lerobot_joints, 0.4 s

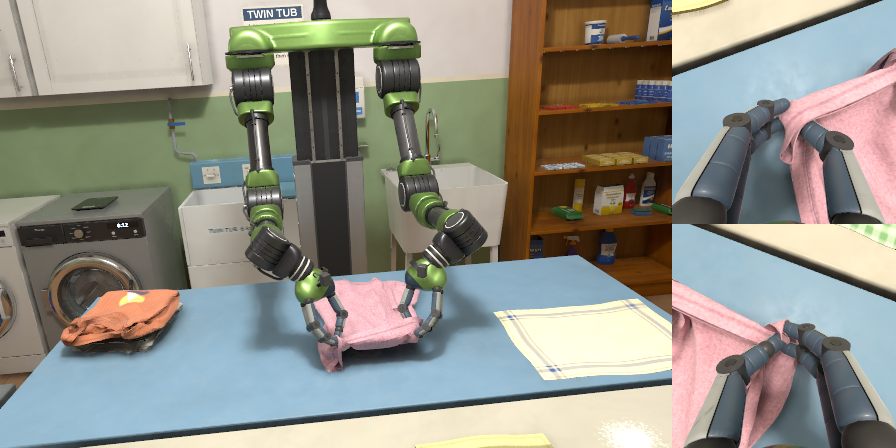R joints -4 29 67 50 -86 53, 719 -57 922, 51 28 -82, 48 -88 0, 0, tips 0 -5 145, 12 6 147, -12 3 146. L joints 3 28 68 51 -91 49, 719 124 922, 51 -28 -81, -48 -88 0, 0, tips 0 8 146, 12 -2 147, -12 -4 147. Torso joints 678. Base. Camera 1603 -97 1458, -95 6 -31, 9 99 -6
{"right_j1.pos": -4.0, "right_j2.pos": 28.6, "right_j3.pos": 67.2, "right_j4.pos": 50.4, "right_j5.pos": -85.8, "right_j6.pos": 52.8, "right_grip.pos": 0, "right_thumb_x.pos": 0.0, "right_thumb_y.pos": -5.4, "right_thumb_z.pos": 145.3, "right_index_x.pos": 11.5, "right_index_y.pos": 6.0, "right_index_z.pos": 147.4, "right_middle_x.pos": -11.5, "right_middle_y.pos": 2.5, "right_middle_z.pos": 146.5, "left_j1.pos": 2.8, "left_j2.pos": 28.4, "left_j3.pos": 67.5, "left_j4.pos": 51.4, "left_j5.pos": -90.8, "left_j6.pos": 48.6, "left_grip.pos": 0, "left_thumb_x.pos": 0.0, "left_thumb_y.pos": 7.8, "left_thumb_z.pos": 145.7, "left_index_x.pos": 11.5, "left_index_y.pos": -2.0, "left_index_z.pos": 147.3, "left_middle_x.pos": -11.5, "left_middle_y.pos": -3.6, "left_middle_z.pos": 146.9, "t1.pos": 677.8, "forward.pos": 0.0, "left.pos": 0.0, "turn_left.pos": 0.0}

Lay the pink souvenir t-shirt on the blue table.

{"right_j1.pos": -3.8, "right_j2.pos": 33.3, "right_j3.pos": 58.1, "right_j4.pos": 50.7, "right_j5.pos": -83.1, "right_j6.pos": 49.1, "right_grip.pos": 0, "right_thumb_x.pos": 0.0, "right_thumb_y.pos": 21.2, "right_thumb_z.pos": 128.9, "right_index_x.pos": 11.5, "right_index_y.pos": -17.6, "right_index_z.pos": 134.6, "right_middle_x.pos": -11.5, "right_middle_y.pos": -17.8, "right_middle_z.pos": 135.1, "left_j1.pos": 2.6, "left_j2.pos": 32.9, "left_j3.pos": 58.5, "left_j4.pos": 51.4, "left_j5.pos": -87.8, "left_j6.pos": 45.2, "left_grip.pos": 0, "left_thumb_x.pos": 0.0, "left_thumb_y.pos": -20.5, "left_thumb_z.pos": 128.6, "left_index_x.pos": 11.5, "left_index_y.pos": 21.2, "left_index_z.pos": 133.9, "left_middle_x.pos": -11.5, "left_middle_y.pos": 19.2, "left_middle_z.pos": 134.5, "t1.pos": 677.8, "forward.pos": 0.0, "left.pos": 0.0, "turn_left.pos": 0.0}
